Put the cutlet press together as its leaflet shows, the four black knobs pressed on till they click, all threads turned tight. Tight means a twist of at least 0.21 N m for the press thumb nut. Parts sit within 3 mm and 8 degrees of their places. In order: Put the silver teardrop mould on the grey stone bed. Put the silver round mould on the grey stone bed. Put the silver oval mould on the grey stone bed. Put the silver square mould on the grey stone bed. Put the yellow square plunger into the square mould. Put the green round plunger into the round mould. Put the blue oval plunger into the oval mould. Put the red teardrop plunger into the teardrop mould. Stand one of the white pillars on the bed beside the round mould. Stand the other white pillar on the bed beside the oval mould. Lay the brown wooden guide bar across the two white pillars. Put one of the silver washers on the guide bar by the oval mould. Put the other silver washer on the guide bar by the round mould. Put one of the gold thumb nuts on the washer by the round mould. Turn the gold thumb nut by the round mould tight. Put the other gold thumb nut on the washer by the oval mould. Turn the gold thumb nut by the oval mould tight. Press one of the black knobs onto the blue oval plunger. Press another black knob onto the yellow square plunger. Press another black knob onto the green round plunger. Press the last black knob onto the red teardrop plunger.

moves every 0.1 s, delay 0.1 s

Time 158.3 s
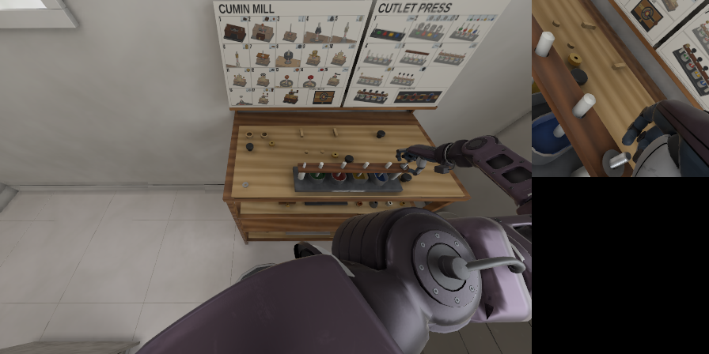C557 R623630344500600500466500594026t513512591i514563591m505537560r492534551l482533548e609566264 E470557

Rt500504499
Rr500500502
R499498500l500500501
R497490500r500500501
R493480500500499500500r500501501
R480472499500496500500
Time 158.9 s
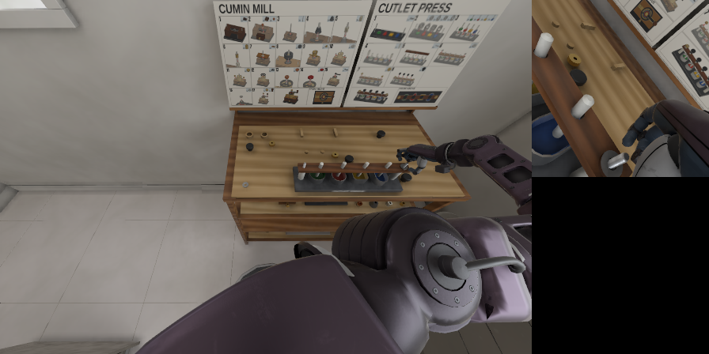C557 R623628344500600500466500594021t513516590i514563591m505536562r492533555l482533550e610564263 E470557

R465469498500494500500
R451475498500492500500
R443484498500490500500e501491493
R440494498500489500500
R438498498500489501500
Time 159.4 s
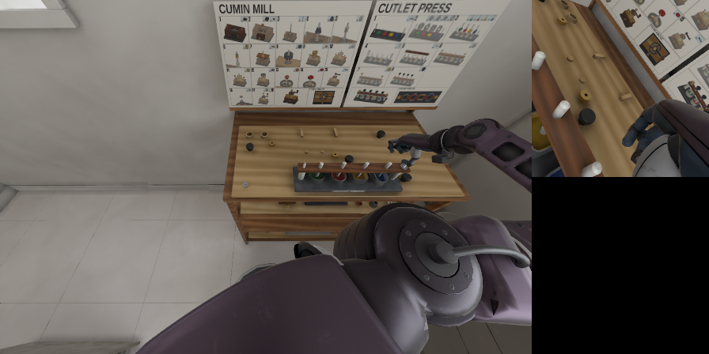C557 R603617343501600501454500589021t513516590i514563591m505536562r492534555l482533550e611557259 E470557

R439501498499489501500
R439502498499489501500
R438502498500490500500
R438502497500490500500e498498520
R438502497500489501500
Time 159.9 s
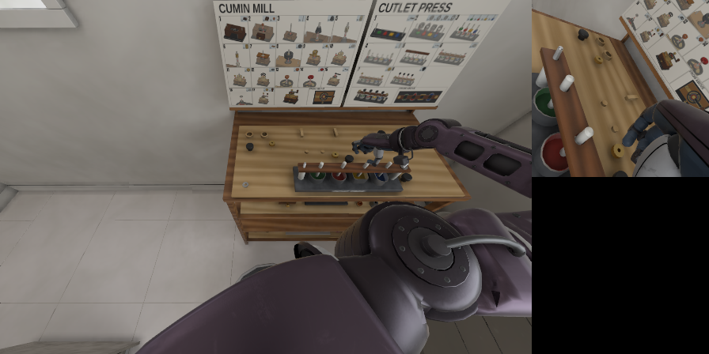C557 R574617342501600500439500580021t513516590i514563591m505536562r492534555l482533550e610553266 E470557

R439502497500489501500
R439503498500489500500
R438503498500489500500
R438502497500489501500
R439502497500490501500
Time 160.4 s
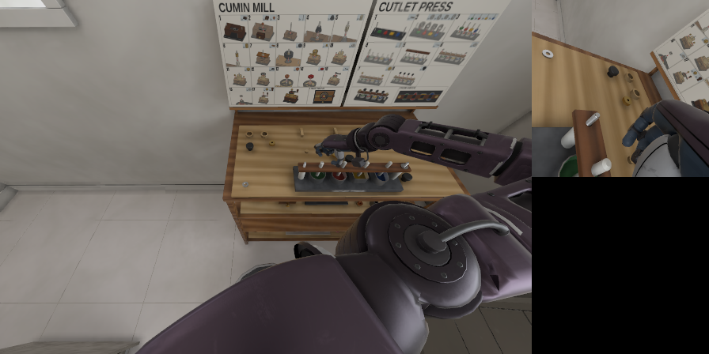C557 R545618341500600500426500567021t513516590i514563591m505536562r492534555l482533550e606553284 E470557

R440503497500490500500
R439504497500489500500
R439506497500489500500
R440509497500490500500
R441513497501490500500e459505547
